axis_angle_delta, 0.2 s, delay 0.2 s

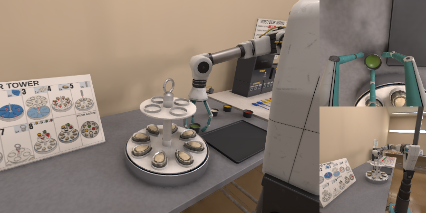R 410 -276 842, 0 0 -100, -73 68 0, 65, tips 0 -39 200, 34 19 200, -34 19 200. Base. Camera 14 366 1253, 65 -66 -38, -71 -71 1

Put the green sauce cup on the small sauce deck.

position: 0.0 0.0 0.0; rotation: 0.45 -0.86 -0.26 0.1; gripper: 4.7; thumb: 0.0 0.8 0.0; index: -0.8 -0.4 -0.1; middle: 0.9 -0.5 -0.1
base: 0.0 0.0 0.0
